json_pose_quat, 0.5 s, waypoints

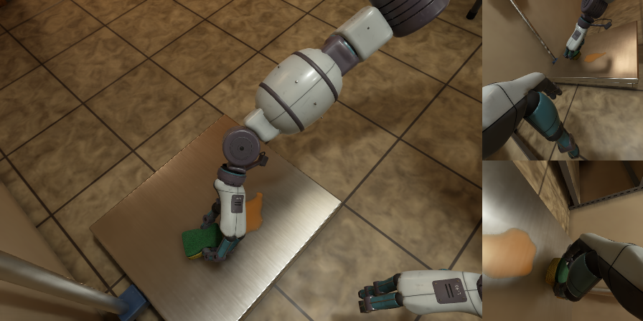R 947 165 118, 62 18 -77, -28 96 0, 42, tips 22 27 152, 30 89 154, 6 90 154. L 556 326 214, 0 0 -100, -100 0 0, 119, tips 21 13 152, 30 -130 154, 6 -130 154. Camera 831 419 917, 4 -51 -86, -100 2 -5
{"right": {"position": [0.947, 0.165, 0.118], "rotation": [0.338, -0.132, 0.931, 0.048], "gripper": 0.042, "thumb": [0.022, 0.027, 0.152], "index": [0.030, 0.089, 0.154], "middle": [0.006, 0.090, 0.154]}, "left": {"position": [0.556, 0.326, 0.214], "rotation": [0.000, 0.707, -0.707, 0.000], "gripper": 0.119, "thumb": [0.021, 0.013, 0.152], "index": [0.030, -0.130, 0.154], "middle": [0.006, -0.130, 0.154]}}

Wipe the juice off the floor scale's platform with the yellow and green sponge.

{"right": {"position": [0.931, 0.149, 0.124], "rotation": [0.337, -0.132, 0.931, 0.050], "gripper": 0.030, "thumb": [0.022, 0.027, 0.153], "index": [0.030, 0.086, 0.154], "middle": [0.006, 0.087, 0.154]}}
